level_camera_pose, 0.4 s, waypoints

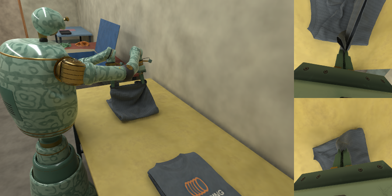R -10 543 1326, 24 96 -12, 38 -21 -90, 4. L -213 545 1253, 8 98 -19, 42 -21 -88, 4. Base. Camera 726, 2 45 89, 100 -4 0
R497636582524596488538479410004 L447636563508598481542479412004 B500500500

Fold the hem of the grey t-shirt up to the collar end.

R497637582525596488538479410000 L446637564509598480542478412006
